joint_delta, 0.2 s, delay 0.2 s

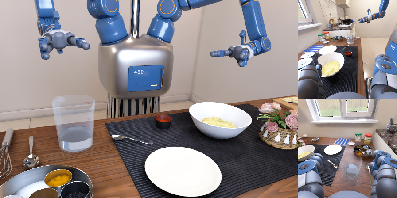R joints 60 26 1 138 109 69 -89, 390 -378 280, 96 19 -20, 17 -98 -9, 104, tips 0 -65 117, 15 62 118, -15 62 118. L joints 44 48 6 96 49 79 -61, 439 247 247, 19 -97 -16, -98 -19 -2, 115, tips 0 72 116, 15 -71 117, -15 -71 117. Torso joints 241. Camera 1176 -426 411, -85 38 -36, 39 92 6

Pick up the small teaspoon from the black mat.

R433531543501694429551468t500517499i500483499m500483499 L524506489445478554520500
